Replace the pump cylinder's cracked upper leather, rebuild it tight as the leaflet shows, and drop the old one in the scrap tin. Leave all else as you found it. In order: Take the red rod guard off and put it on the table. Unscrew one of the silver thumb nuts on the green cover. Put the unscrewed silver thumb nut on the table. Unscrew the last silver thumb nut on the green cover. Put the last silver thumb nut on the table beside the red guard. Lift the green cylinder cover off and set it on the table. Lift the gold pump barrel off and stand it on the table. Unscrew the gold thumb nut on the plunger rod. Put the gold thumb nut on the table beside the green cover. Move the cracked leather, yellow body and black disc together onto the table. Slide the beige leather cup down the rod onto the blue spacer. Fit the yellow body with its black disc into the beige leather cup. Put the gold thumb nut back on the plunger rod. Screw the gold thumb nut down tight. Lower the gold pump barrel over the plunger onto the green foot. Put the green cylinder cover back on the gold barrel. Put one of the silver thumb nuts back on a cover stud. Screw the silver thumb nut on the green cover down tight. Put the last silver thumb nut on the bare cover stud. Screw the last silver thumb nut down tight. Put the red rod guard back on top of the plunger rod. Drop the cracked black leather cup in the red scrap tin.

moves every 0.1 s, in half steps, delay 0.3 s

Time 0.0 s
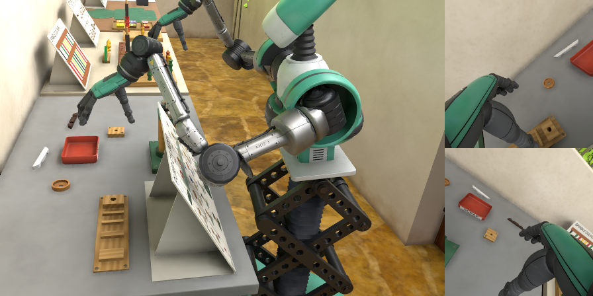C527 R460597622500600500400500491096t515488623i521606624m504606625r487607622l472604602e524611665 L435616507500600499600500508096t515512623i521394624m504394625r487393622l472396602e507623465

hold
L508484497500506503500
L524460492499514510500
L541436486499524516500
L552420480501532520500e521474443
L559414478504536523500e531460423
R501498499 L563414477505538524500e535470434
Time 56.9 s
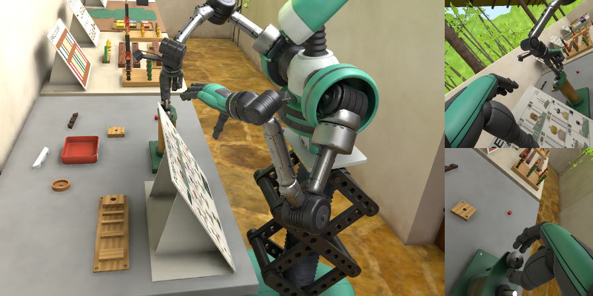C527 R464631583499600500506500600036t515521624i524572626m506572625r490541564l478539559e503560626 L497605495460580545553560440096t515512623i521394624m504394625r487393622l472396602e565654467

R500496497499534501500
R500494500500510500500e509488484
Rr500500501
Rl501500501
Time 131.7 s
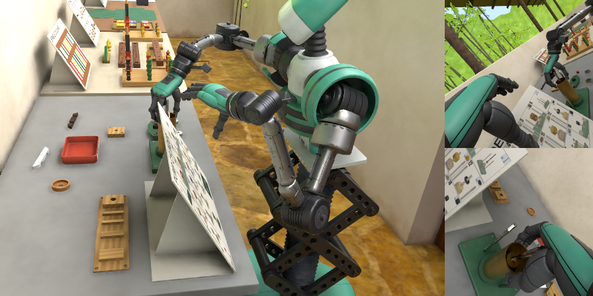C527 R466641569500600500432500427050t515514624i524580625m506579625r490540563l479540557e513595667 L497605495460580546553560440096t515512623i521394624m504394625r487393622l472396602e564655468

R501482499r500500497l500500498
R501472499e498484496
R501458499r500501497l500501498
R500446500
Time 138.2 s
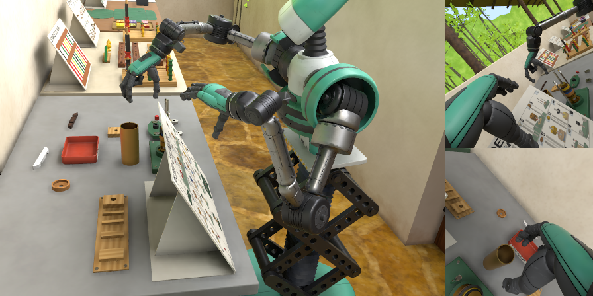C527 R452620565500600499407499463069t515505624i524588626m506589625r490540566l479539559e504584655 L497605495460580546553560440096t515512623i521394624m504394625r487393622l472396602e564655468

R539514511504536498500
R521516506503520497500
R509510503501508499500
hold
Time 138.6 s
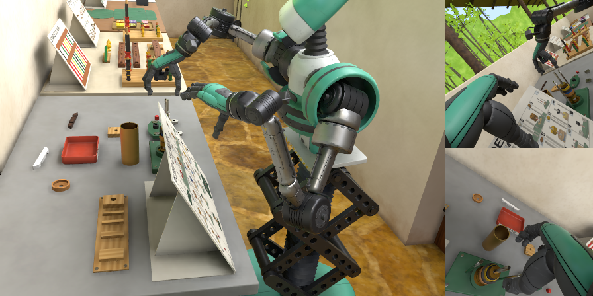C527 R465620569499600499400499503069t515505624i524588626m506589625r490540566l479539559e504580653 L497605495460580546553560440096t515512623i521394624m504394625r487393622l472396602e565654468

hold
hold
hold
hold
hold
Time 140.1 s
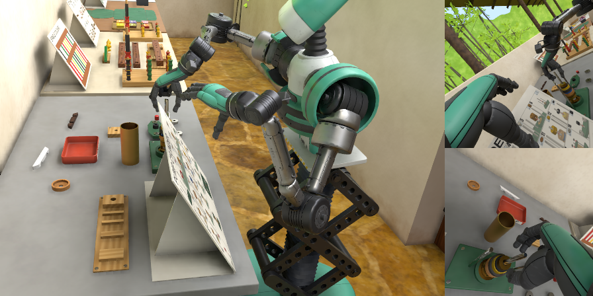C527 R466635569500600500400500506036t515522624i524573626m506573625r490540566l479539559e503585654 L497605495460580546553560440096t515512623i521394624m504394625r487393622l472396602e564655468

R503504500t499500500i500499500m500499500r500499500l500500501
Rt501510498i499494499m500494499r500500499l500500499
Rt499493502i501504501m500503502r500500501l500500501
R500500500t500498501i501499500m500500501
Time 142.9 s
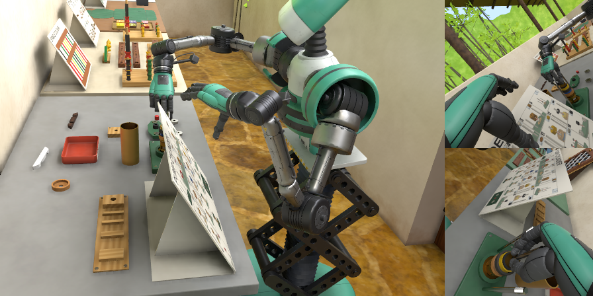C527 R466641569500600500514500401007t517536624i523558625m506559625r490540564l478539557e507597662 L497605495460580546553560440096t515512623i521394624m504394625r487393622l472396602e564655467

R503500500500596500500
R501500499500596500500e513478512
R499500499500596500500
R499498499501598501500e478512477
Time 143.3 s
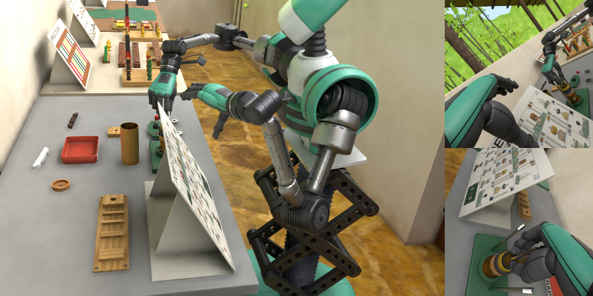C527 R466640569500600500459500409013t515533624i524561625m506561625r490540566l479539559e512595667 L497604495460580545553560440096t515512623i521394624m504394625r487393622l472396602e564655468

R500500500501602501500
R499500501500610500500
R500502500503602500500
R501510499503560500500
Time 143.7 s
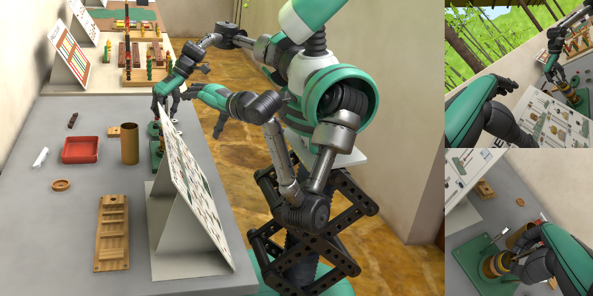C527 R466640569501600500408500460014t515532624i524561625m506561625r490540566l479539560e509595663 L497605495460580546553560440096t515512623i521394624m504394625r487393622l472396602e564654468

R501520501503506500500
R503522506501444499500
R503514506500404497500
R503512506500392497500e549508562
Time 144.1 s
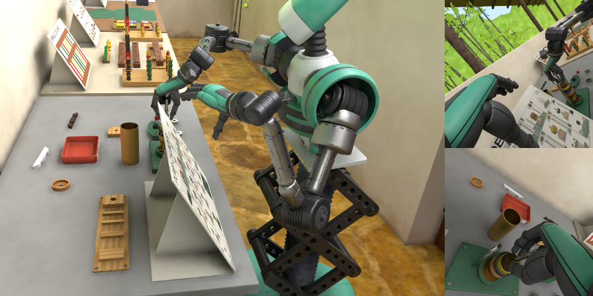C527 R466641568500600500400500502014t515532624i524561625m506561625r490540566l479539560e503595654 L497605495460580546553560440096t515512623i521394624m504394625r487393622l472396602e564654468

R502512504500392500500t499499501m501502503e540504545
R501510501499396499500
R501510501499402499500t498499501m501503503
R503510503499402499500m501504503
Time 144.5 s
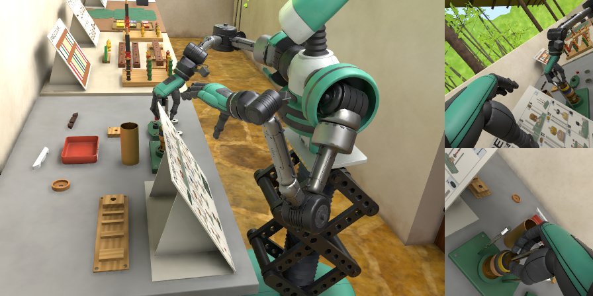C527 R466641569500600501425500434013t516533624i524562625m506560623r490540566l479539560e511596666 L497605495460580546553560440096t515512623i521394624m504394625r487393622l472396602e564655468

R503510503500400497500t498499500
R501510501500406497500t498498500m501504503
R503500500497440497500m501505503
R504492501498484496500
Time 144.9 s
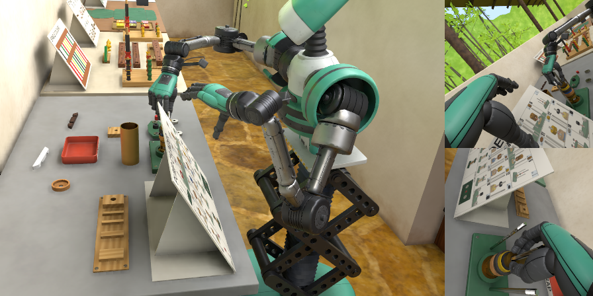C527 R466641569499600501488501401013t515533625i524562625m506560624r490540566l479539560e510599665 L497605495460580546553560440096t515512623i521394624m504394625r487393622l472396602e564655468

R503492503501538499500t501500500m500506503e516484521
R501496501503580500500t501501500m500502501e529476536
R503498500500596500500m499498499
R501500499499596499500m499497498
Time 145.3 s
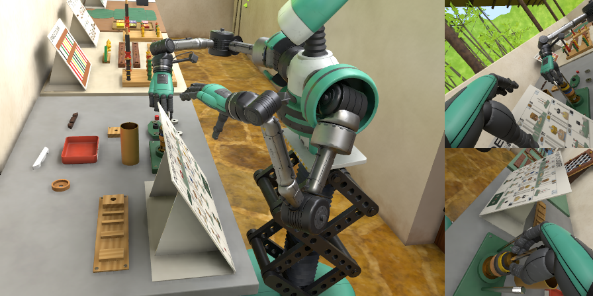C527 R466640569500600501500501400017t514531625i524562625m507564627r490540566l479539560e509599663 L497605495460580546553560440096t515512623i521394624m504394625r487393622l472396602e564655468

R499500499500596500500
R499500499500600500500m500499499e485500483
R500498500501604501500
R500500500501610501500
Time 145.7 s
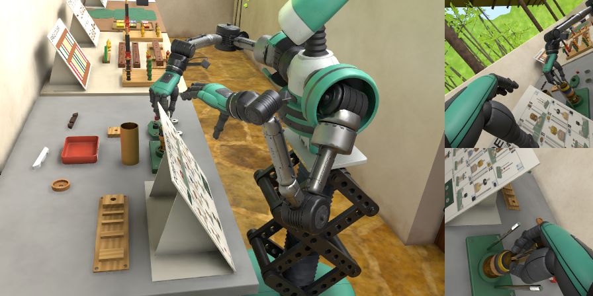C527 R466640569501600500435501424015t515532625i524562625m506562626r490540566l479539560e513596667 L497605495460580546553560440096t515512623i521394624m504394625r487393622l472396602e564655468

R499500499501610501500
R500508497501574501500
R501516499503524500500
R503518503503462497500
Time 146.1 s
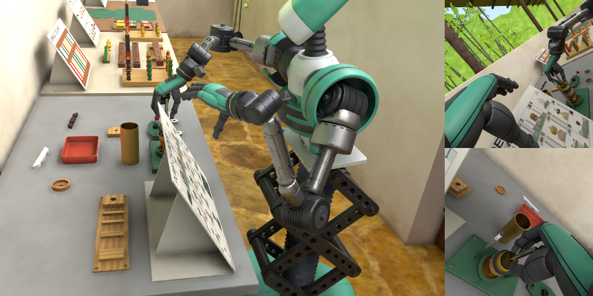C527 R466640569500600499400500493014t515532625i524562625m506562625r490540566l479539560e504596657 L497605495460580545553560440096t515512623i521394624m504394625r487393622l472396602e564655468

R504516507501412496500e546506568
R504512507500392497500e553504569
R504510504499392499500
R501510501499396499500
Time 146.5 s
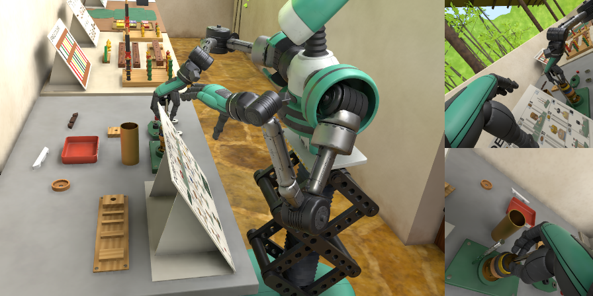C527 R466641569500600500404500474014t516532625i524562625m506561624r490540566l479539560e506596660 L497605495460580546553561440096t515512623i521394624m504394625r487393622l472396602e564655468

R500510500499400499500
R501510501500402497500m501502502
R501508501500400497500i500499501
R501508501499400499500t498499500
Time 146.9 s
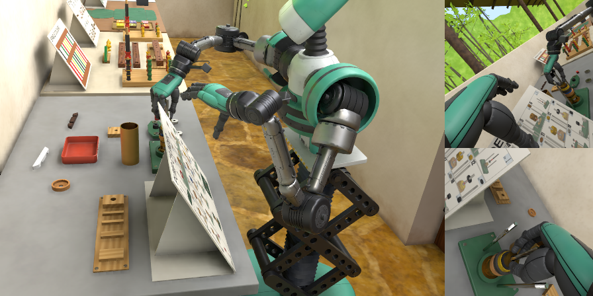C527 R466641569499600500449500414013t516533624i524562625m506560624r490540566l479539560e513598668 L497605495460580546553560440096t515512623i521394624m504394625r487393622l472396602e564654468

R503502500497428497500t499499500m500503503e475508471
R503494500500472497500
R501492501501528499500
R501494501501574499500t501500500i500500499m500503501
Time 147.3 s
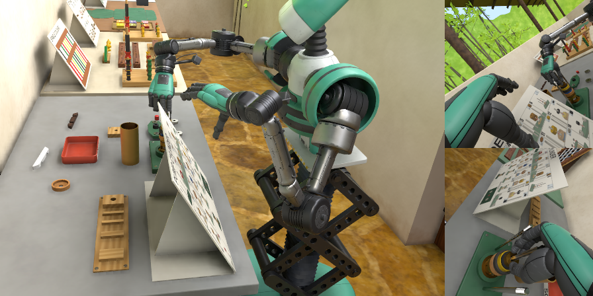C527 R466641569499600500511500401013t514532624i524561626m506560625r490540566l479539560e508600662 L497605495460580545553560440096t515512623i521394624m504394625r487393622l472396602e564655468

R503498503500594500500m500500499
R503500500499596499500m500499498
R501500499499596499500m500498499
R500500497500600500500
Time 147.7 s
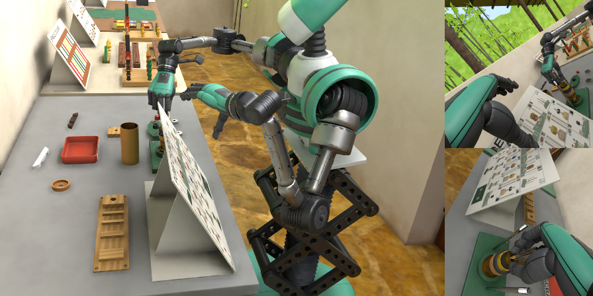C527 R466640570500600501469501405015t515532624i524561625m506563627r490540566l479539560e512598667 L497604495460580545553560440096t515512623i521394624m504394625r487393622l472396602e564655467

R499500499501604501500e471500467
R499498499501608501500
R500498500501614499500e445492427
R500498500503584500500
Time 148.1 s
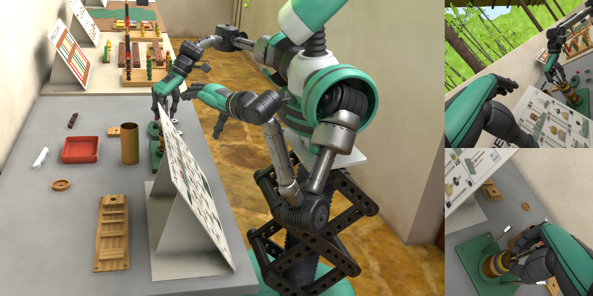C527 R466640569500600500413500451014t515532624i524561625m506561626r490540566l479539560e510597665 L497605495460580546553560440096t515512623i521394624m504394625r487393622l472396602e564655467

R500500500504536501500e479488467
R500502500503508500500
R501500501
hold
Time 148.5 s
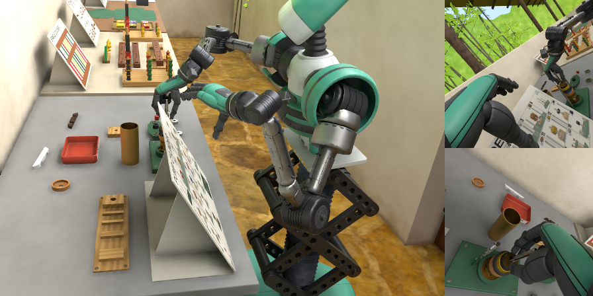C527 R466639569500600500400500506014t515532624i524561625m506561626r490540566l479539560e502595654 L497605495460580546553560440096t515512623i521394624m504394625r487393622l472396602e564655468

R500508500
R500516500
R501520499499464499500
R501520499498416496500
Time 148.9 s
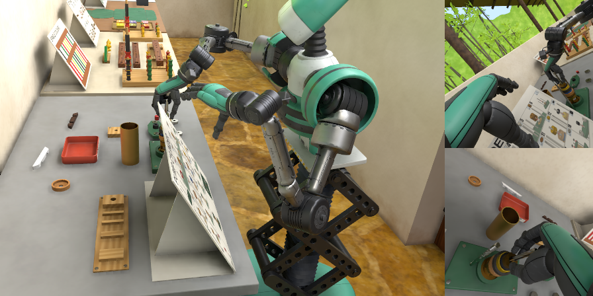C527 R466640569500600500400500506014t515532624i524561625m506561626r490540566l479539560e502595653 L497605495460580546553560440096t515512623i521394624m504394625r487393622l472396602e564655468

R500514503497394497500e555510573
R502510504497392497500t499500500m500503501e549506559
R503510503499396499500m500503502e532508536
R501510501497400500500m500504502e516512518
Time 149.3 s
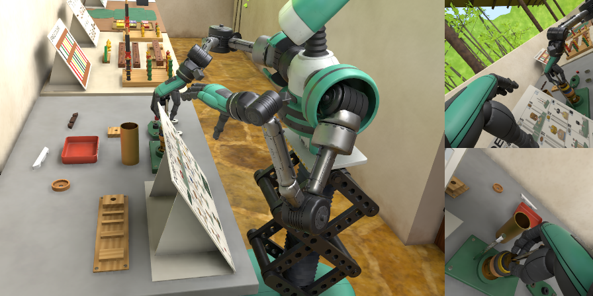C527 R466641569500600501409500458013t516532624i524561625m506559624r490540566l479539560e508596663 L497605495460580546553560440096t515512623i521394624m504394625r487393622l472396602e564655468

R500510500499402499500t498499500
R500508503499400499500m501504503
R500508503497398497500
R500502500497422497500m501505503
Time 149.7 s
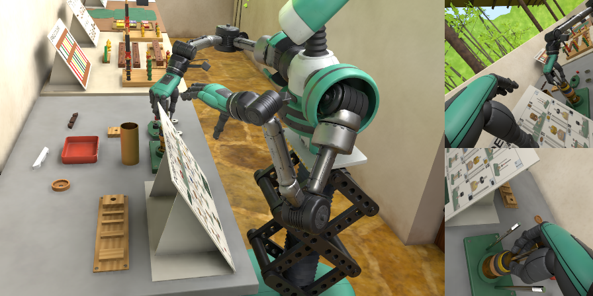C527 R466641569499600501462501408012t516533624i524561625m506560624r490540566l479539560e512598667 L497605495460580546553560440096t515512623i521394624m504394625r487393622l472396602e564655468

R503494500499464499500
R501492501501518499500t501500500m501505503
R501494501501568499500e527480533
R501498501500594500500m500498499
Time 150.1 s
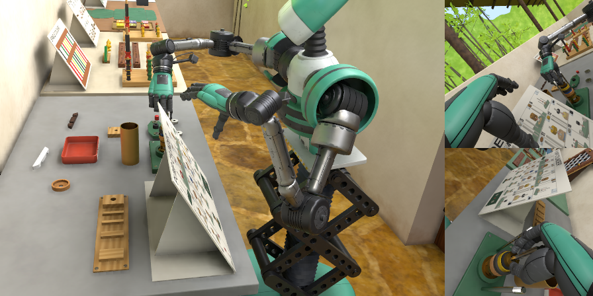C527 R466640569500600500514500401014t514532624i524561625m507562626r490540566l479539560e507601661 L497605495460580546553560440096t515512623i521394624m504394625r487393622l472396602e564655468

R501498501500598500500m499497498
R500498500500596500500
R499500499501598501500
R500500497501602501500e475504474
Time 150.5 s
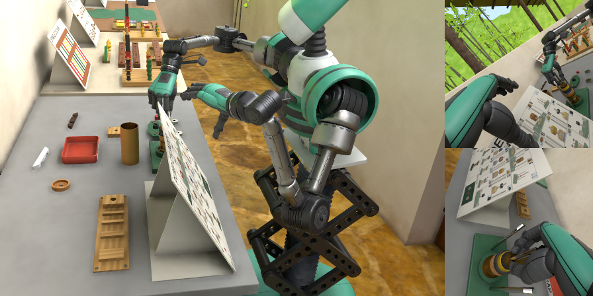C527 R466640569501600501455501411014t515532624i524561625m507563626r490540566l479539560e512597667 L497604495460580546553560440096t515512623i521394624m504394625r487393622l472396602e564655467

R499498499501606501500
R499500499501614501500
R500504500501592501500
R500512500501546501500
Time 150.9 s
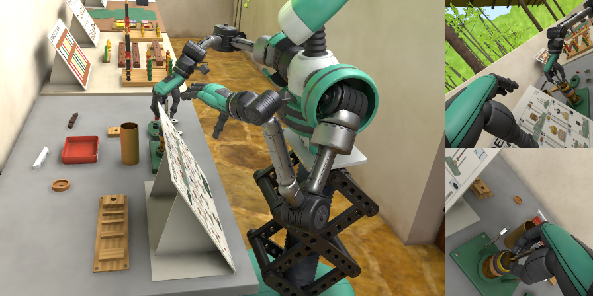C527 R466640569501600500406501465014t515532624i524561625m506562625r490540566l479539560e508597662 L497605495460580545553560440096t515512623i521394624m504394625r487393622l472396602e564655468

R501518501503486500500e506502508
R504516504501428499500e536504553
R503514506500396497500e552508573
R500512506499390499500e549510559
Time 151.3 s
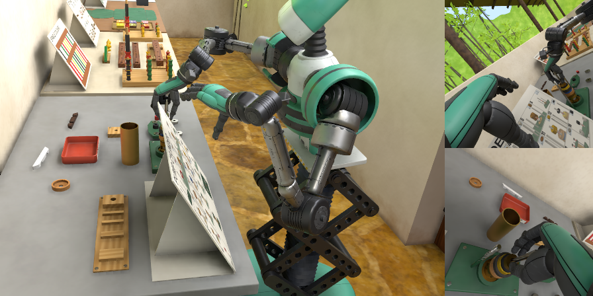C527 R465640568499600500400499499014t515533624i524561625m506562625r490540566l479539560e503597655 L497605495460580546553561440096t515512623i521394624m504394625r487393622l472396602e564654468

R497512503500394500500t498497501m500497499e537510543
R499512501499400501500t497496501e519512521
R500510503497402500500e503514503
R499510504499400499500t496496502m500497499e488518486
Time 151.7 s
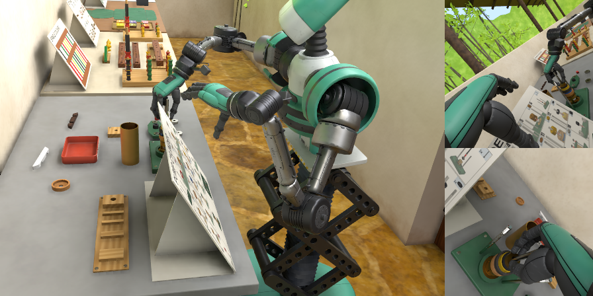C527 R466641569500600501429501430013t517535623i524561625m506563626r490540566l479539560e512597667 L498604495460580546553560440096t515512623i521394624m504394625r487393622l472396602e564655468

R497510503497398500500m500497499e472518466
R497506500497414500500t497496501m500497499
R499498499497454500500
R499494501499504499500
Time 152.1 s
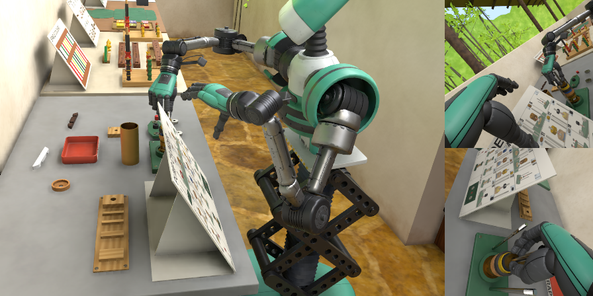C527 R466640569500600501494501400013t515533625i524561625m506562625r490540566l479539560e509600664 L497604495460580545553560440096t515512623i521394624m504394625r487393622l472396602e564654468

R499494501500558500500t499499500
R501496501500590500500t501502500m500501500
R503498500499600501500
R501500499500600500500e512480514
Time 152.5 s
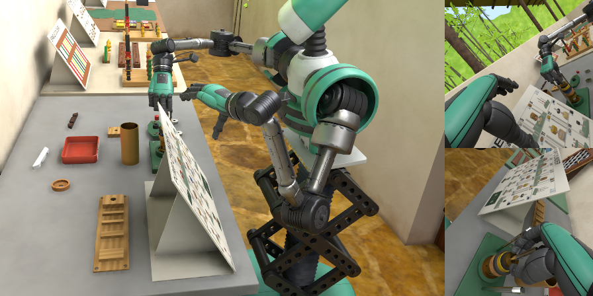C527 R465640569500600501494501400016t513530625i524561625m506560625r490540566l479539560e509600664 L497605495460580546553560440096t515512623i521394624m504394625r487393622l472396602e564654468

R500500497500600500500e494490495
R499500499500602500500
R500500500501606501500
R500498500501614501500
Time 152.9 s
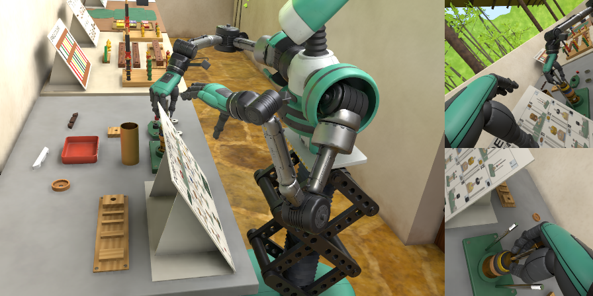C527 R466640569501600500428501431014t514532625i524561625m506561625r490540566l479539560e512597667 L497605495460580546553560440096t515512623i521394624m504394625r487393622l472396602e564655468

R500502500501596501500
R499510499503550500500
R500518500503492500500
R503518503501434499500
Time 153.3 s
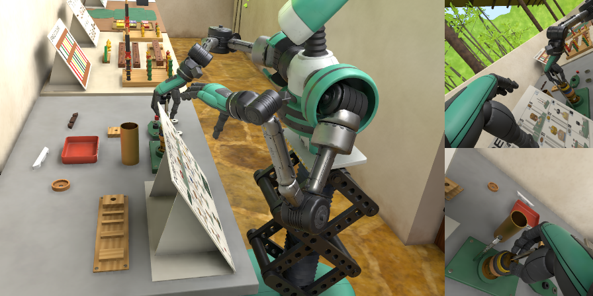C527 R466640569500600498400500500014t514532625i524561625m506561625r490540566l479539560e503597655 L497605495460580545553560440096t515512623i521394624m504394625r487393622l472396602e564655468

R503512506501398499500t501501499m500501501
R503512506501390499500
R502510504500394497500m500501502e537504543
R501510501499398499500t498499500e522502523
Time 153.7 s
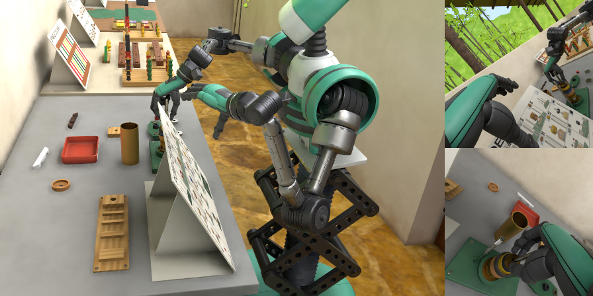C527 R466640569500600500407500464013t516533625i524561625m506561624r490540566l479539560e508598662 L498604495460580546553561440096t515512623i521394624m504394625r487393622l472396602e564655468

R500510500499398499500
R501508501499398499500m501504503
R501508501499396499500
R501504501499414499500t499499501m501505503
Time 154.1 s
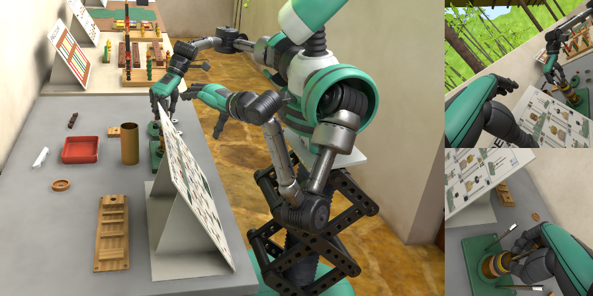C527 R466641569499600501457500409012t516533624i524561625m506559624r490540566l479539560e512599667 L497605495460580546553560440096t515512623i521394624m504394625r487393622l472396602e564655468

R503496500500452497500m501505503
R503492500500504497500m501506503
R503494500501558499500
R501496501500590500500t501500500e531476537
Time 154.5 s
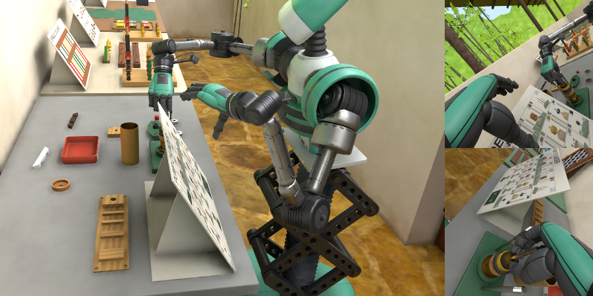C527 R466640569499600500513500401014t515532625i524561625m506560625r490540566l479539560e507602661 L497605495460580546553560440096t515512623i521394624m504394625r487393622l472396602e564655468

R501498501500598500500m499498499
R501500499500600500500m499497498
R500500497500602500500m499497498
R499498499500606500500
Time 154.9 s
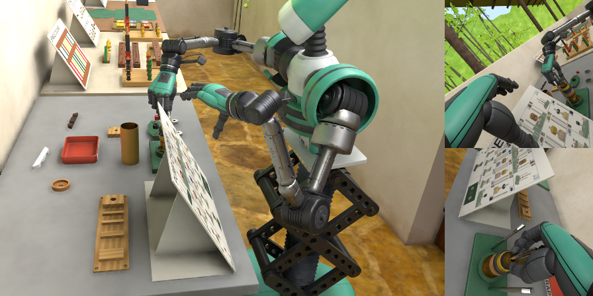C527 R466640570500600501459501409016t515532625i524561625m507565627r490540566l479539560e512598667 L497604495460580546553560440096t515512623i521394624m504394625r487393622l472396602e564655468

R500500500500612500500
R500500500501616501500
R499498499503592503500
R499498499503546500500
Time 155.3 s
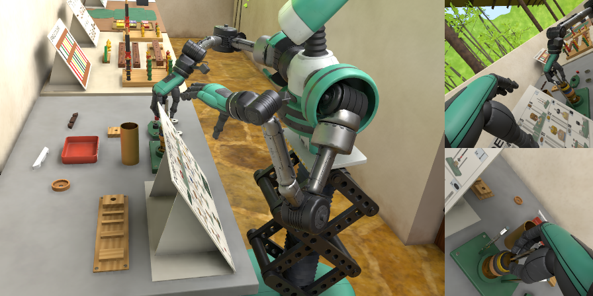C527 R466640569501600499406501465015t515532625i524561625m506562625r490540566l479539560e508597662 L497605495460580546553560440096t515512623i521394624m504394625r487393622l472396602e564655468

hold
hold
R501500501501500501500
hold
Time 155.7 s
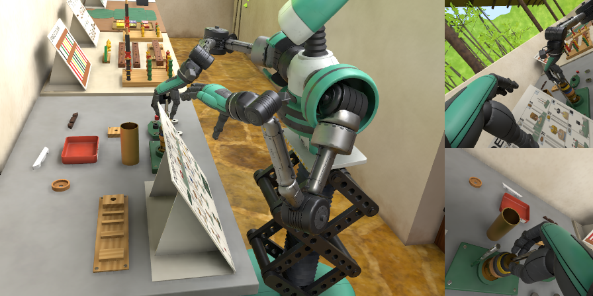C527 R466639569500600499400500507015t515532625i524561625m506562625r490540566l479539560e502597654 L497605495460580546553560440096t515512623i521394624m504394625r487393622l472396602e564655468

R501504499
R501514501
R501516501501472499500
R501518501500426497500
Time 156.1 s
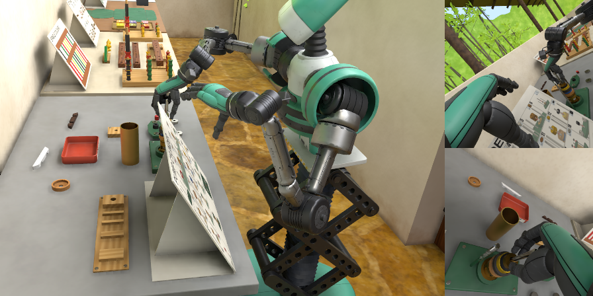C527 R466640569499600500400500507015t515532625i524561625m506562625r490540566l479539560e502597653 L497605495460580546553560440096t515512623i521394624m504394625r487393622l472396602e564655468

R500514503497396497500e555508576
R503510503497392497500m501501501e549504559
R501510501499394499500t498501499e535508541
R501510501499396499500m501501502e521510522
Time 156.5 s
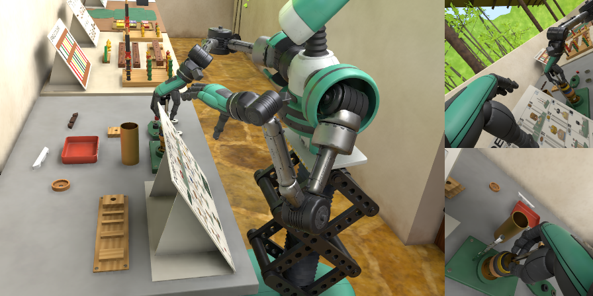C527 R466640569500600501408500462014t516532625i524561625m506561624r490540566l479539560e508598662 L497605495460580546553561440096t515512623i521394624m504394625r487393622l472396602e564655468

R501510501499400499500
R501510501497400497500
R501508501497396497500m500503503
R501504501499418499500
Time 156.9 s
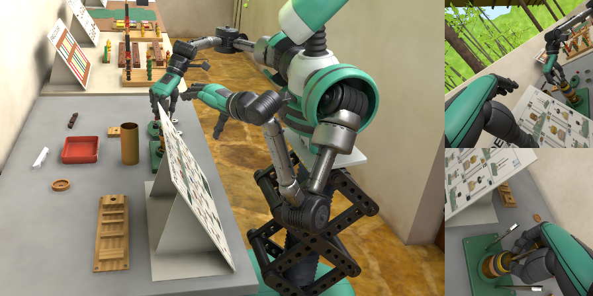C527 R466641569499600501460501409012t515533624i524561625m506560624r490540566l479539560e512599667 L497604495460580546553560440096t515512623i521394624m504394625r487393622l472396602e564654468

R501494501499458499500m500504503
R503492503500510497500t500499501
R501494501501562499500m500504502e524482530
R501498501500594500500m500500499
